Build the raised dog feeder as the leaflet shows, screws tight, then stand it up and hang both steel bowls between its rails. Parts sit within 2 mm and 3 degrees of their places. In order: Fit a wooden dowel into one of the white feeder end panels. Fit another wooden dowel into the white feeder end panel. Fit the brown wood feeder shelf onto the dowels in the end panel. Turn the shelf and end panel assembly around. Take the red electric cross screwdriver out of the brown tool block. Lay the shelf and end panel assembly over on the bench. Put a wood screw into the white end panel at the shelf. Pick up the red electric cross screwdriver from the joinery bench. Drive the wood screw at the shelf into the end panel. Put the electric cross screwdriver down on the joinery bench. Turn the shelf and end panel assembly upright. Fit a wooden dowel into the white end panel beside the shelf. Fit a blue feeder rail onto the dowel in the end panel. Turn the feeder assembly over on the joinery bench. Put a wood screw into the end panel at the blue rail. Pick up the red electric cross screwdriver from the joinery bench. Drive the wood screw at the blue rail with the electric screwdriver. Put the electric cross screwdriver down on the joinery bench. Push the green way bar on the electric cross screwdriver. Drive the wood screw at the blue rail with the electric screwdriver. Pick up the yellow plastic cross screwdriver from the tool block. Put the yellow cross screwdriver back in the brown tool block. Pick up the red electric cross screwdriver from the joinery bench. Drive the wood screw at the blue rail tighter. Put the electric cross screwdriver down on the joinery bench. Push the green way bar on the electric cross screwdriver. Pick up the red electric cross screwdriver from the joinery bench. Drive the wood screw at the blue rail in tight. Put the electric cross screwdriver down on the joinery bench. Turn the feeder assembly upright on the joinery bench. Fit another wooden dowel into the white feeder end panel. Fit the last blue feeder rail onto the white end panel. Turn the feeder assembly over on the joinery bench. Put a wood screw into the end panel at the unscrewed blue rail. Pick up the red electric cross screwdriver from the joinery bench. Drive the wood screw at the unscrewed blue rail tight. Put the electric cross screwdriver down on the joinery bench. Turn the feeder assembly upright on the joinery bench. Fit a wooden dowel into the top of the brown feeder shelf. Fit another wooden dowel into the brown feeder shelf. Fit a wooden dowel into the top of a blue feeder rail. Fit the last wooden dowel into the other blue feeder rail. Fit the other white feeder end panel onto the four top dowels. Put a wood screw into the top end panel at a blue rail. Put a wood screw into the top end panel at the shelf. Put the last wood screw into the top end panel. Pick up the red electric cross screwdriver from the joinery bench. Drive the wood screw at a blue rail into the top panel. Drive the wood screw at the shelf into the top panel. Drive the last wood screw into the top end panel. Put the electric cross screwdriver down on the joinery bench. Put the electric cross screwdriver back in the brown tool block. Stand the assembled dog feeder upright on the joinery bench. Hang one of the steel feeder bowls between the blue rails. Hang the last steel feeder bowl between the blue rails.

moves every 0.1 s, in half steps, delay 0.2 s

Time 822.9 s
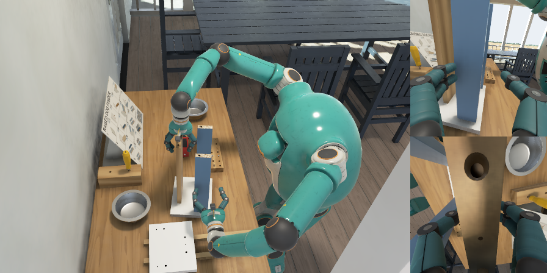C543 R482749502498600499400498503050t500466645i512533646m488533646e518680568 L511773466486497599599497514080t500549645i512452647m488453646e558715386

hold
hold
L500500500
R498500501
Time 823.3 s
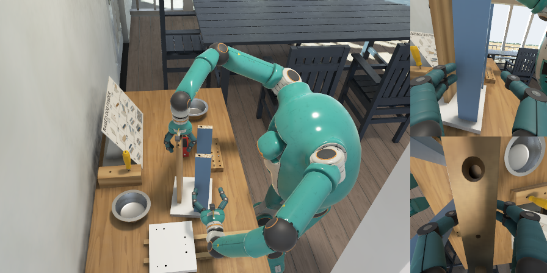C543 R482749502498600498400498503050t500466645i512533646m488533646e518680569 L511773466486497599599497514080t500549645i512452647m488453646e558715386

R498486501
R498462501502502499500
R500432500
R500414500500500497500
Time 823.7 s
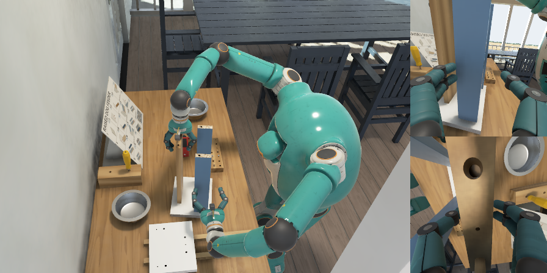C543 R482747502498600499400498504050t500466645i512533646m488533646e518679569 L511773466486497599599497514080t500549645i512452647m488453646e558715386

R501402502
R501406502503500498500e520462480
R500426500503500498500e517470480
R500452500e511482485
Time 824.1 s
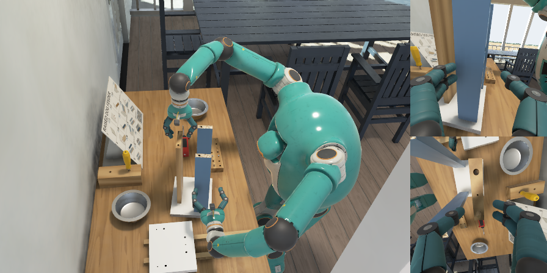C543 R482725503500600500400500504050t500466645i512533646m488533646e522671566 L511773466486497599599497514080t500549645i512452647m488453646e558715386

R498478501
hold
hold
hold
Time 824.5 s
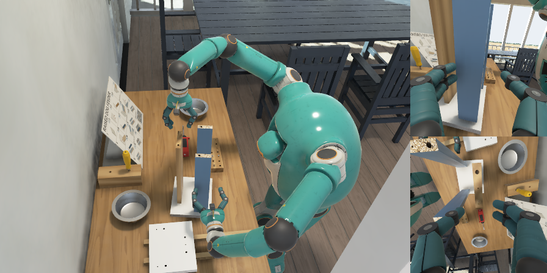C543 R482718503500600500400500504050t500466645i512533646m488533646e524668564 L511773466486497599599497514080t500549645i512452647m488453646e558715386

hold
R500504503t500502500i500498500m500498500 L497492490499496498500
R499510513499498498500t500511500i500489500m500490500 L495484479499494498500
R502526536496498495500t500512500i500488500m500488500 L494480475499492498500
